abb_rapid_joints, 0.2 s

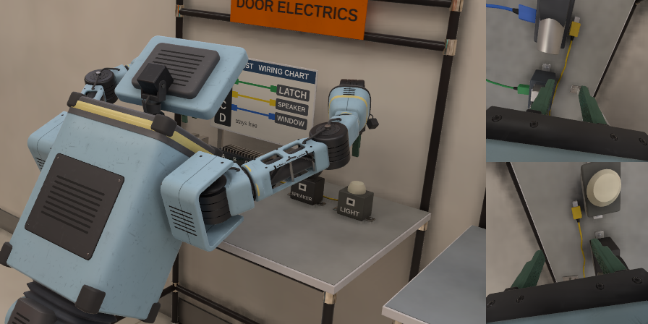R joints 141 29 -94 54 -83 98 -65, 673 -293 144, 11 0 -99, -99 1 -11, 78. L joints 145 38 -98 64 -79 97 -64, 644 327 151, 12 0 -99, 99 1 12, 42. Torso joints 324. Base. Camera -941 -1091 722, 76 56 -33, 61 -79 5
T_ROB_R: MoveAbsJ [141.1,29.5,-93.6,53.6,-83.1,98.1,-65.4], vmax, fine, tool0;
T_ROB_R: g_MoveTo 77.8;
T_ROB_L: MoveAbsJ [145.4,37.8,-98.4,63.9,-79.4,96.5,-63.9], vmax, fine, tool0;
T_ROB_L: g_MoveTo 41.8;
Set_torso [323.5];
Set_base [0.0,0.0,0.0];

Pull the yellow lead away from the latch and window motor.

T_ROB_R: MoveAbsJ [140.7,28.9,-93.7,52.4,-83.1,98.2,-65.9], vmax, fine, tool0;
T_ROB_L: MoveAbsJ [144.8,36.9,-98.5,62.0,-79.1,97.0,-64.7], vmax, fine, tool0;
Set_base [0.1,0.0,0.0];
